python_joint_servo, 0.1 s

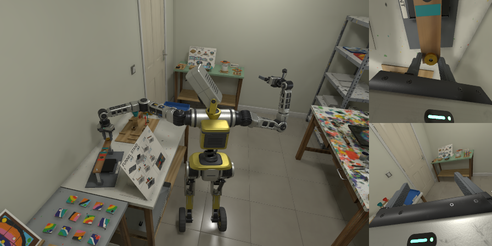R joints 20 68 54 111 -84 82 6, 361 -441 1326, 94 33 -9, 31 -94 -14, 110. L joints 93 54 92 62 86 87 49, 100 743 936, 0 0 -100, 26 97 0, 40. Torso joints 398. Base. Camera -1187 247 1929, 83 -4 -55, -3 -100 3
right.servo_j([0.352, 1.190, 0.939, 1.936, -1.463, 1.428, 0.108])
right.gripper.move(0.110)
left.servo_j([1.620, 0.945, 1.608, 1.078, 1.505, 1.514, 0.856])
left.gripper.move(0.040)
torso.move(0.398)
base.move(0.000, 0.000, 0.000)

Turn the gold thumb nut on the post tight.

left.servo_j([1.619, 0.946, 1.608, 1.076, 1.507, 1.517, 1.341])
